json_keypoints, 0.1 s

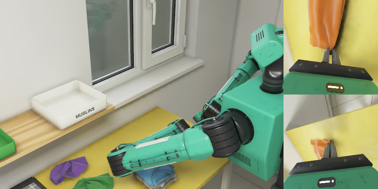R 502 -171 803, 47 1 -88, -88 0 -47, 2. L 500 67 803, 47 0 -88, -88 0 -47, 9. Base. Camera -458 1077 1907, 65 -58 -49, -67 -75 0
{"right": {"points": [446.4, -172.2, 908.8, 512.2, -171.2, 807.9, 492.7, -171.3, 797.6]}, "left": {"points": [442.9, 67.3, 908.4, 487.0, 67.5, 795.8, 512.9, 67.4, 809.8]}, "base": [0.0, 0.0, 0.000]}

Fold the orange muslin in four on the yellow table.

{"right": {"points": [446.3, -172.0, 908.9, 522.7, -170.9, 813.6, 482.0, -171.1, 792.1]}, "left": {"points": [443.0, 67.1, 908.3, 477.8, 67.2, 790.7, 522.2, 67.1, 814.7]}, "base": [-0.1, 0.1, 0.000]}
